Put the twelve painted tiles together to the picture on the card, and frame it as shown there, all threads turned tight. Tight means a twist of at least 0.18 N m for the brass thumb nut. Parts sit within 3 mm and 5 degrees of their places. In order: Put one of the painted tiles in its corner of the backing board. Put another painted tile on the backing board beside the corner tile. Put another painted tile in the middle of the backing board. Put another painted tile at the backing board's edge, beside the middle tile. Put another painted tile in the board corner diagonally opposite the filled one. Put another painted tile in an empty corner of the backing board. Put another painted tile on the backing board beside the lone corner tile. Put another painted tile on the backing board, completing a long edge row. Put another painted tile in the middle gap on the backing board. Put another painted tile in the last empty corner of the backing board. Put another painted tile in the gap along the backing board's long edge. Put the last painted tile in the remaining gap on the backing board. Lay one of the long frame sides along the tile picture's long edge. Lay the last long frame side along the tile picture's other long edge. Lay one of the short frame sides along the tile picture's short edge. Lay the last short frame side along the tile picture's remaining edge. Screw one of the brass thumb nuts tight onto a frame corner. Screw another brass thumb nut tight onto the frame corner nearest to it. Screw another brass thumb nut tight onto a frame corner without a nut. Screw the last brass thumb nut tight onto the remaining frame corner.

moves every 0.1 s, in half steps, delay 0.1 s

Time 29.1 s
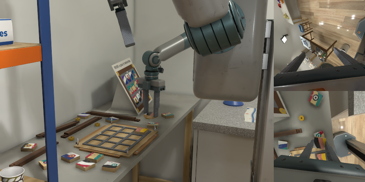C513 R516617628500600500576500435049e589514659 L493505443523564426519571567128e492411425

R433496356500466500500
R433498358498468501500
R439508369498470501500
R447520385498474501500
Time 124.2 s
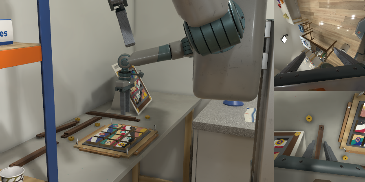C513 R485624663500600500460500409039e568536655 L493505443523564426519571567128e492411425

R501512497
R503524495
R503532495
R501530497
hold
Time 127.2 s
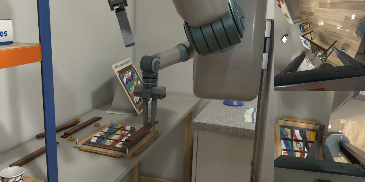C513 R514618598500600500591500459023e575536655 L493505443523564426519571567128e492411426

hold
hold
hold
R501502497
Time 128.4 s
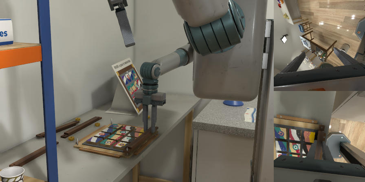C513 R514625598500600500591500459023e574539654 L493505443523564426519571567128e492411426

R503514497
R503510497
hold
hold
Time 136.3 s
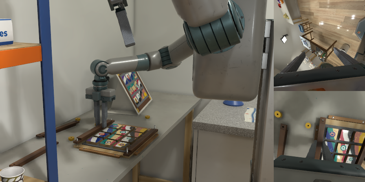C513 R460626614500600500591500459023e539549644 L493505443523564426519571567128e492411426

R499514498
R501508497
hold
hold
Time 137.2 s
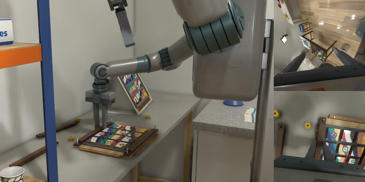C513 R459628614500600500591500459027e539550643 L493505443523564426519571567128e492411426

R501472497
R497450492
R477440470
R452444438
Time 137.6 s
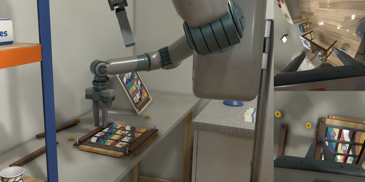C513 R459624613500600500591500459027e539549644 L493505443523564426519571567128e492411426

R428460410
R411476393500500500512
R404488382
R403494381
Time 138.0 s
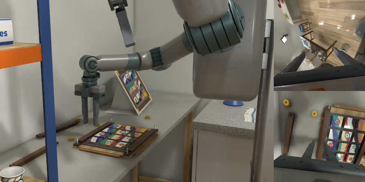C513 R448618600500600500591500459039e527550638 L493505443523564426519571567128e492411426

R403496379
R402496379
R402496379
R402496379
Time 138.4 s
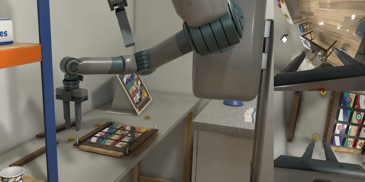C513 R432618581500600500591499459039e509552623 L493505443523564426519571567128e492411426

R402498379
R403498381
R410504389e413480373
R420510400e426478379
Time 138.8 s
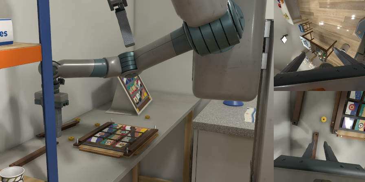C513 R418618565501600500591499459039e493552604 L493505443523564426519571567128e492411426

R442520429
R463526453
R482526479
R493520492
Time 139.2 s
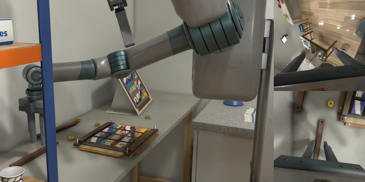C513 R407621551501600500591499459039e484549588 L493505443523564426519571568128e492411426

R499514498
hold
hold
hold
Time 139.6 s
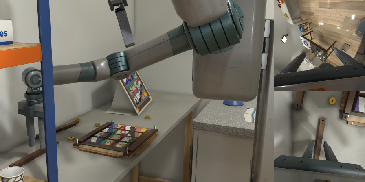C513 R406624550500600500591500459039e483550586 L493505443523564426519571567128e492411426

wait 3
R504498501
R505498503
hold
hold
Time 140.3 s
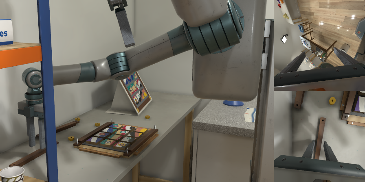C513 R406624550500600500591500459039e484550586 L493505443523564426519571568128e492411426

hold
R502498499
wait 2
R504512499
R504526499
R504534501
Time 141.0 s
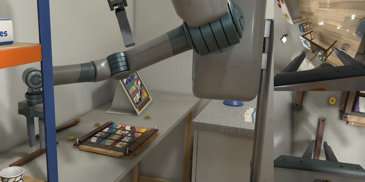C513 R406624551500600500591500459039e484551586 L493505443523564426519571568128e492411426

R503530501
R503518501
R503508501500500500461
hold
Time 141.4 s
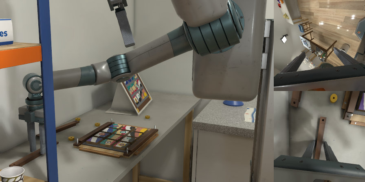C513 R406629551500600500591500459039e484553585 L493505443523564426519571568128e492411426

hold
hold
R502496499
R502478499
R506456500500496500500
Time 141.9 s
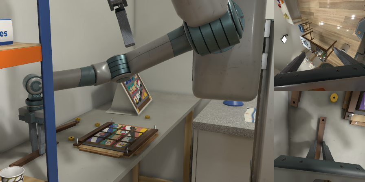C513 R406630551500600500591500459023e484553585 L493505443523564426519571568128e492411426

R529430505501478502500
R561420511500454500500
R599434518500424500500
R630456522499402498500e557494614
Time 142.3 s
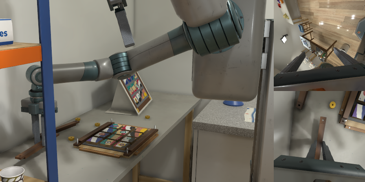C513 R411620551499600500596501473023e486551591 L493505443523564426519571568128e492411426

R649478524499386498500
R658492525501378496500
R663498526501376496500
R660500525501376496500
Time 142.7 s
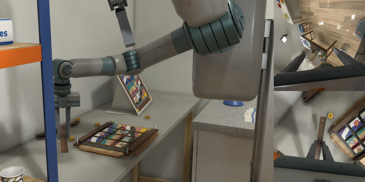C513 R433616555498600500594502533023e496550610 L493505443523564426519571568128e492411425

R651500523499384496500
R637502519499396496500
R608506514499418496500
R577510510499442498500
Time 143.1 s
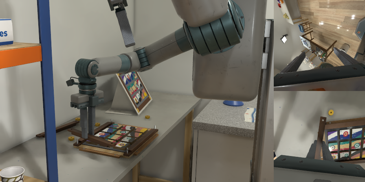C513 R456617559499600500558501581023e508549624 L493505443523564426519571568128e492411426

R546514506499466498500
R524514503
R510510499
hold
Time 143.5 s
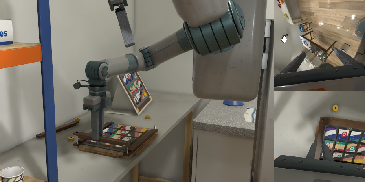C513 R463619560500600500541501591023e513548629 L493505443523564426519571567128e492411426

hold
R502500499
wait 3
R501498497
hold
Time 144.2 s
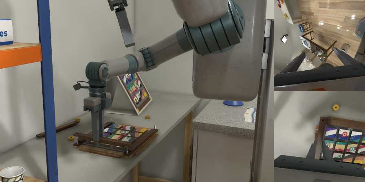C513 R463620560500600499541501591023e513549629 L493505443523564426519571567128e492411426

R501498496
hold
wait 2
R502502499
R502506499
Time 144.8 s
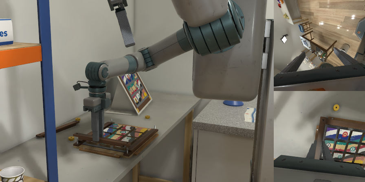C513 R463620560500600499541501591023e513549629 L493505443523564426519571567128e492411426

R504514499
R503520497
R501526497
R501528497
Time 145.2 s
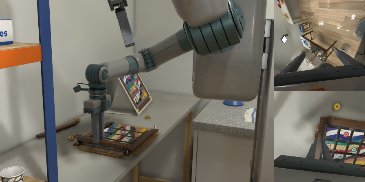C513 R463622560500600499541501591023e513550628 L493505443523564426519571567128e492411426

R502526499
R501522497
R501518497
R501516497
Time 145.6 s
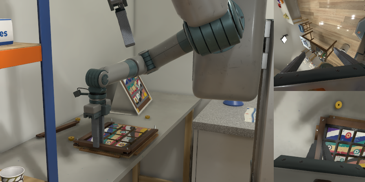C513 R463627560500600499541501591023e514552628 L493505443523564426519571567128e492411426

hold
hold
hold
R501500497500500500500
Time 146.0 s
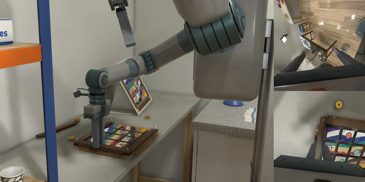C513 R463627560500600500541500591023e514552627 L494505443523564426519571568128e492411426

R500492500
hold
R499494498
R501500497
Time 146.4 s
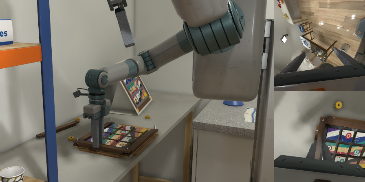C513 R463627560500600500541500591023e514552627 L493505443523564426519571567128e492411426

R501506497
R501510497
R501510497
R501512497
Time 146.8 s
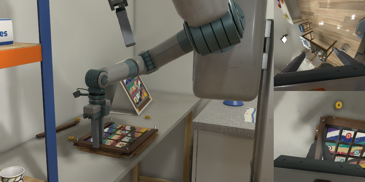C513 R463627560500600500541500591023e514552627 L494505443523564426519571567128e492411426

hold
hold
R503500497
R503492497
hold
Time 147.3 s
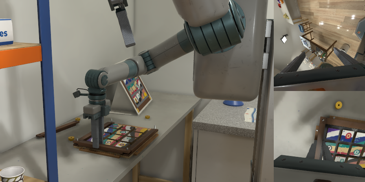C513 R463627560500600500541500591023e514552627 L493505443523564426519571567128e492411426

R503494495
R503498495
R503506495
R501510496
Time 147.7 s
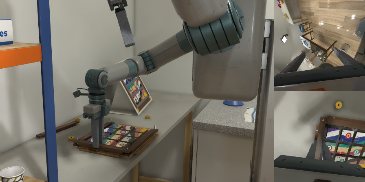C513 R463627560500600500541500591023e514552627 L493505443523564426519571567128e492411426

R501512496
hold
hold
hold
R503500497
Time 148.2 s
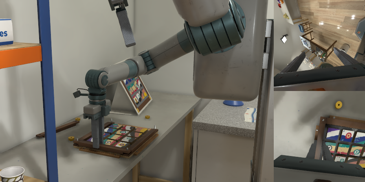C513 R463627560500600500541500591023e513552627 L494505443523564426519571567128e492411426

R505492496
R505490496
R505494496
R503500497
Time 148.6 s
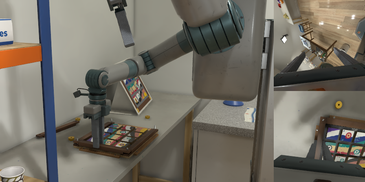C513 R463626560500600500541500591023e514552627 L493505443523564426519571567128e492411426

R503508497
R503512497
R503512497
hold
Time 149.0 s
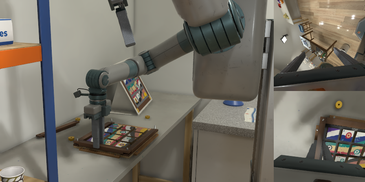C513 R463627560500600500541500591023e514552627 L494505443523564426519571567128e492411426

hold
R503490497
R503470497
R503452497
R503444497
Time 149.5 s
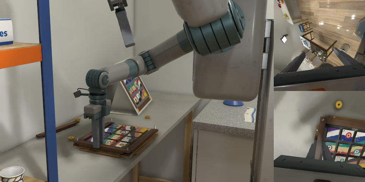C513 R463626560500600500541500591023e514552627 L493505443523564426519571567128e492411426

R503458497
hold
R502490499
hold
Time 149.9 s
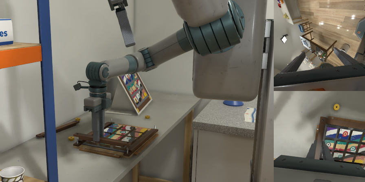C513 R463619559500600500541500591023e513549628 L494505443523564426519571567128e492411426

hold
hold
R500502500
R499508503
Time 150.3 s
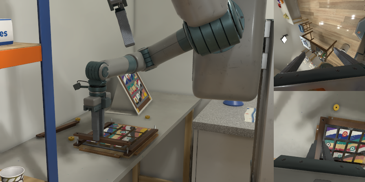C513 R463619560500600500541500591023e513549629 L493505443523564426519571567128e492411426

R499516503
R500522500
R502528499
R501530497
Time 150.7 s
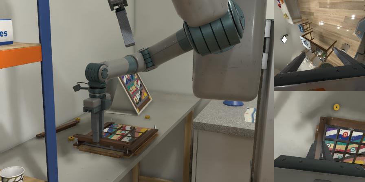C513 R463621560500600500541500591023e513550628 L493505443523564426519571567128e492411426

R501528497
R501524497
R501520497
R502516499
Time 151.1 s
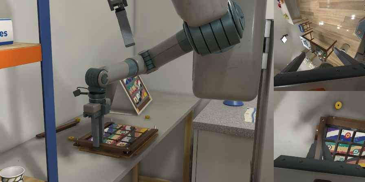C513 R463626560500600500541500591023e514552627 L493505443523564426519571567128e492411426

R502512499
hold
hold
hold
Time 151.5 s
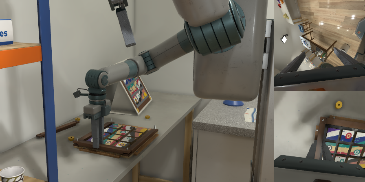C513 R463627560500600500541500591023e514552627 L494505443523564426519571568128e492411426

R502490499
R502468499
R502452499
R501444497
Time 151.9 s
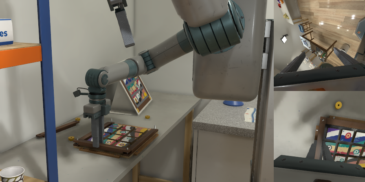C513 R463626560500600500541500591023e514552627 L493505443523564426519571567128e492411426

R503458497
hold
R502490499
hold
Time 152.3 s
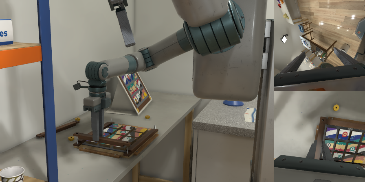C513 R463619560500600500541500591023e513549628 L493505443523564426519571567128e492411426

hold
hold
R502502499
R502506499
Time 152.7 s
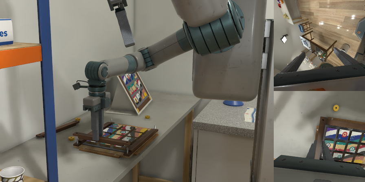C513 R463619560500600500541500591023e513549629 L493505443523564426519571567128e492411426

R502514499
R502522499
R502528499
R502532499
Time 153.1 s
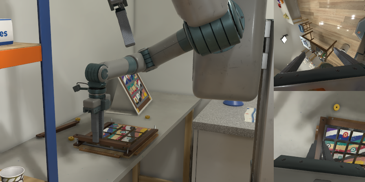C513 R463621560500600500541500591023e513549628 L493505443523564426519571567128e492411426

R503528497
R501524497
R501520497
R502518499
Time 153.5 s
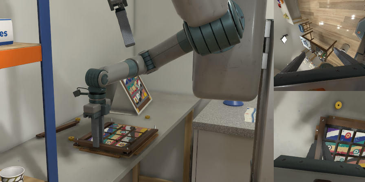C513 R463626560500600500541500591023e514552628 L493505443523564426519571567128e492411426

hold
hold
hold
hold
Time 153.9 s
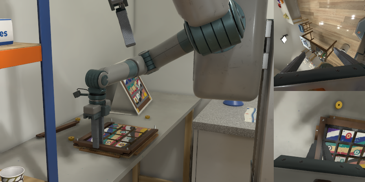C513 R463627560500600500541500591023e514552627 L494505443523564426519571568128e492411426

R504502499
R504494499
R504492499
hold
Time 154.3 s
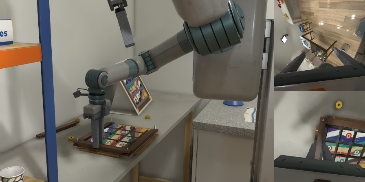C513 R463627560500600500541500591023e514552627 L493505443523564426519571567128e492411426

R504496499
R502502499
R502506499
R502508499
